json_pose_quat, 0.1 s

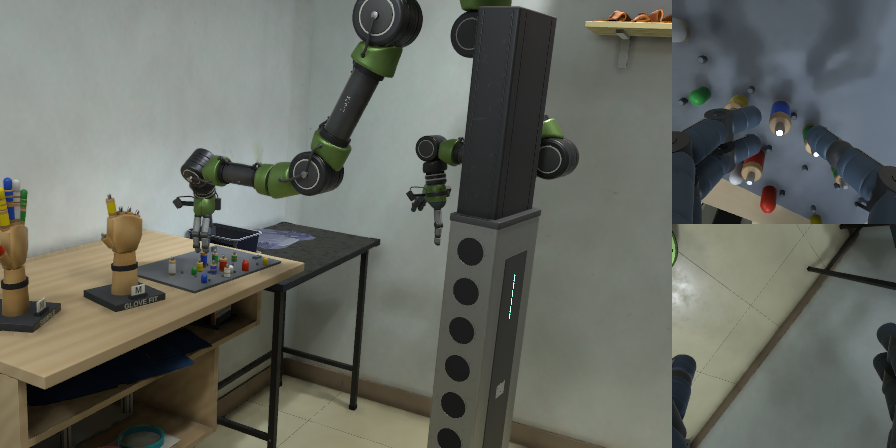R 209 -270 134, 33 -37 -87, 76 -43 48, 126, tips 0 -75 146, 12 74 147, -12 74 147. L 608 242 69, 0 0 -100, 57 -82 0, 32, tips 0 25 145, 12 -25 146, -12 -24 146. Base. Camera -730 1457 552, 58 -79 -22, -79 -60 7
{"right": {"position": [0.209, -0.270, 0.134], "rotation": [0.249, 0.845, 0.470, 0.059], "gripper": 0.126, "thumb": [0.000, -0.075, 0.146], "index": [0.012, 0.074, 0.147], "middle": [-0.012, 0.074, 0.147]}, "left": {"position": [0.608, 0.242, 0.069], "rotation": [0.001, -0.954, -0.299, 0.001], "gripper": 0.032, "thumb": [0.000, 0.025, 0.145], "index": [0.012, -0.025, 0.146], "middle": [-0.012, -0.024, 0.146]}, "base": [0.000, 0.000, 0.000]}

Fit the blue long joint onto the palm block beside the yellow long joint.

{"left": {"position": [0.608, 0.242, 0.050], "gripper": 0.026, "thumb": [0.000, 0.022, 0.145], "index": [0.012, -0.021, 0.147], "middle": [-0.012, -0.020, 0.147]}}
